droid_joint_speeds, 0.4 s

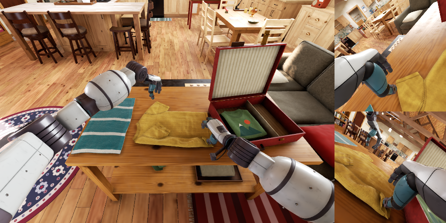R joints 31 53 -36 123 0 -46 55, 647 -212 835, 43 9 -90, 88 17 43, 56, tips 21 20 153, 30 96 155, 6 96 155. L joints 82 25 -60 70 51 -56 12, 930 76 877, 4 -1 -100, -89 44 -4, 45, tips 21 -25 153, 30 -91 155, 6 -91 154. Torso joints 483. Base. Head 0 45. Camera 195 0 1449, 71 0 -71, 0 -100 0

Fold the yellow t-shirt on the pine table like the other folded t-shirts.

[0.05, 0.01, -0.02, -0.07, 0.06, 0.08, -0.04, 0.53, 0.000, 0.000, 0.000, 0.000, 0.000, 0.000, 0.000, 0.000, 0.000, 0.00, 0.00, 0.00, 0.00, 0.00, 0.00, 0.00, 0.62, 0.000, 0.000, 0.000, 0.000, 0.000, 0.000, 0.000, 0.000, 0.000, 0.000, 0.000, 0.000, 0.000, 0.00, 0.00]
